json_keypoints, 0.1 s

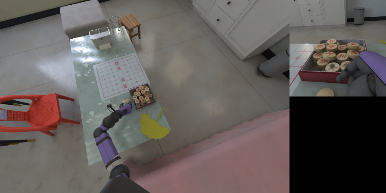R 392 273 47, 51 45 -73, 66 -75 0, 28, tips 15 15 122, 15 80 123, 6 36 87, -8 31 78, -18 33 70. Base. Camera 249 26 815, 32 17 -93, 47 -88 0
{"arm": {"points": [330.4, 218.9, 135.1, 375.7, 291.1, 47.3, 407.5, 255.1, 47.2], "thumb": [15.0, 15.0, 121.8], "index": [15.3, 79.9, 123.1], "middle": [5.9, 36.2, 86.9], "ring": [-8.3, 31.1, 78.0], "little": [-18.3, 32.6, 70.1]}, "base": [0.0, 0.0, 0.000]}

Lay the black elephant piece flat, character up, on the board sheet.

{"arm": {"points": [330.2, 220.1, 135.2, 375.8, 292.0, 47.2, 407.4, 255.5, 47.0], "thumb": [15.0, 14.8, 121.8], "index": [15.2, 80.1, 123.1], "middle": [5.7, 36.7, 86.9], "ring": [-8.7, 30.9, 78.4], "little": [-18.0, 32.2, 70.6]}, "base": [0.1, -0.1, 0.000]}
